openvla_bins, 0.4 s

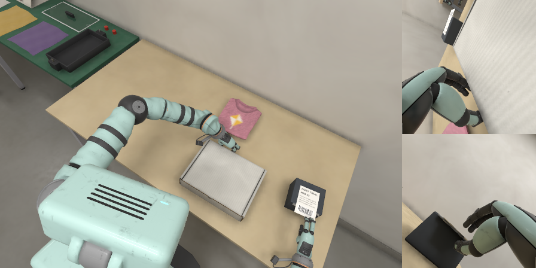R 373 323 851, 33 -37 87, 26 -85 -46, 27, tips 12 20 105, 17 59 105, 4 59 105. L 117 57 1035, 7 31 95, -90 -39 20, 40, tips 13 -13 104, 18 -66 105, 3 -65 105. Base. Camera 1745, 5 -55 -84

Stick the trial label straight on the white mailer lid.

132 116 136 128 128 128 37 128 131 127 128 125 128 128 127 128 128 128 128 128 128 128 127 128 128 128 128 128 128 128 128 128 128 128 128
